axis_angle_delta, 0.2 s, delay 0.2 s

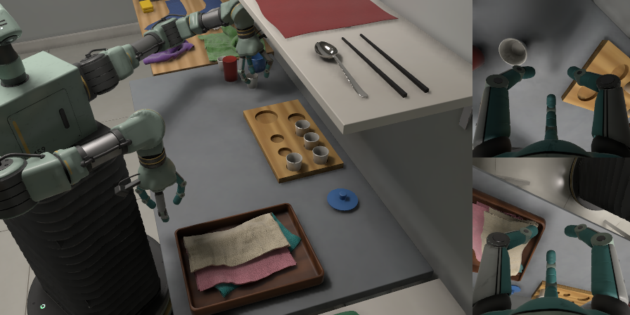R 461 60 114, 0 0 -100, -76 64 0, 50, tips 0 -33 147, 29 16 146, -29 17 146. L 231 704 92, 15 6 -99, 89 42 16, 60, tips 0 38 146, 33 -19 146, -33 -19 147. Base. Camera 1114 -369 899, -52 55 -65, 76 64 -6

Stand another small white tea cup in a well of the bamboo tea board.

right position: 0.0 0.0 0.0; rotation: -0.02 1.00 0.01 0.1; gripper: 5.1; thumb: 0.0 0.0 0.0; index: 0.0 0.0 0.0; middle: 0.0 0.0 0.0
left position: -5.1 4.0 -1.2; rotation: 0.00 -1.00 -0.06 0.4; gripper: 5.9; thumb: 0.0 0.0 0.0; index: 0.0 0.1 0.0; middle: 0.0 0.0 0.0
base: 0.0 0.0 0.0
